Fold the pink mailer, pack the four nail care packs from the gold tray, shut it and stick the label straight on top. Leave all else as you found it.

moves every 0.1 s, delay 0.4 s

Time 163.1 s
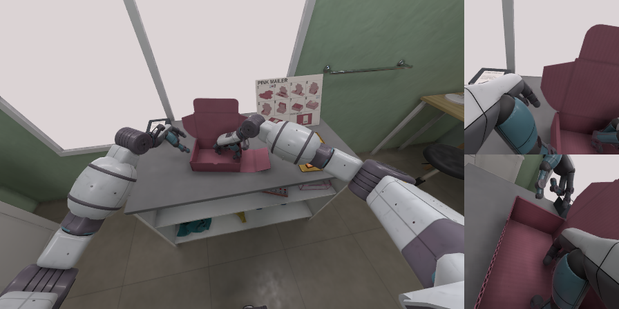C549 R493657385498600502407497536044t521511640i523596644m509555593e608601309 L441633389559578520533500405059t521496653i521387655m509446593e381627249 E492549

Rt500494502i501494502 L505493486
Rt499498501i500495502 L503495482
Rt499494502i500496502 L506496481
R507526497t499498501i500497502 L511496482
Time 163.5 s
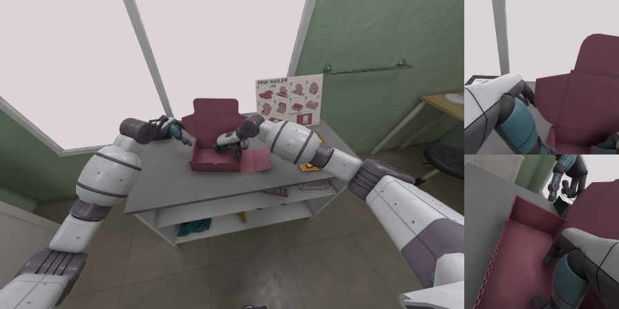C549 R493657385498600502407497536044t521510640i523596644m509555593e608601309 L444628395558579520531500405059t521496653i521387655m509446593e383626256 E492549

Rt499494502i500498502 L516496488
Rt499498501i500499502 L520496494i501502500
Rt500494501i500500502 L522497500i502504500
Rt500498500i500501502 L521498504i502505501
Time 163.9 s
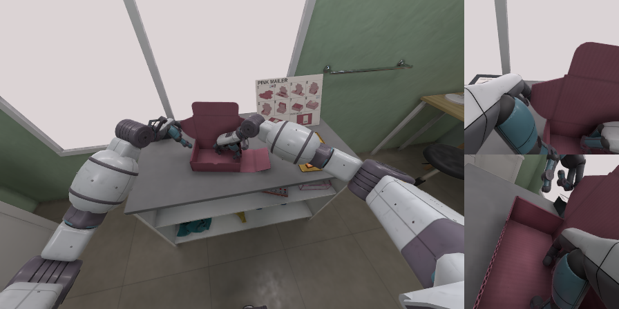C549 R493657385497600502407497536044t521510640i523595645m509555593e608601309 L446625387558579520532500405059t521496653i521386654m509446593e382627251 E492549

Rt500497500i500502502 L518499507i503505501
L516500509i503504501
Rt499496501i499502503 L506501504i503504501
Ri499503503 L495501497i504504501
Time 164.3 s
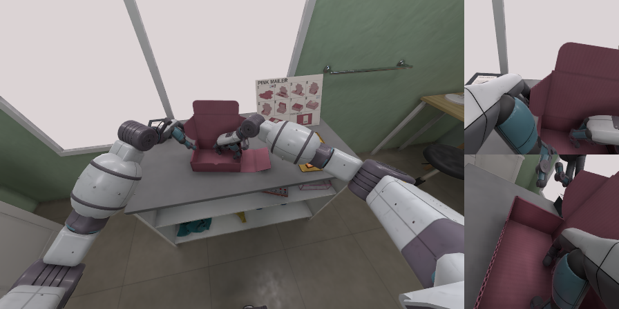C549 R493657385498600502407497536045t521510641i523595645m509555593e608601309 L453622382558579520533500405060t521496653i520385654m509446593e385629252 E492549

Rt499492502 L488502486e483497483
Rt499496501i499504503 L485503477
L488503476
Ri499505503 L493502480i500501500
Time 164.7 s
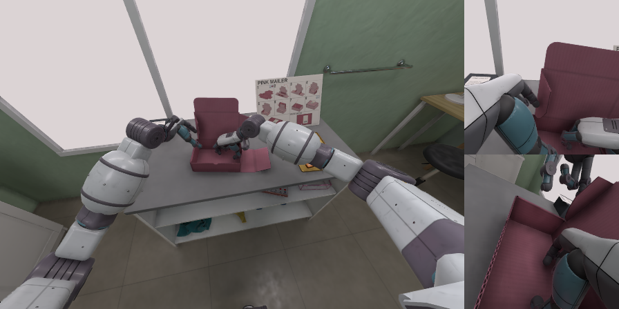C549 R493657385497600502407496536045t521510640i523596644m509555593e608601309 L457621383558579520533500405059t521496653i520387654m509446593e387629254 E492549

Ri499506503 L498503489
Li499499500
Rt500495501i499506504 Li498498500
Ri499506504 L499503504
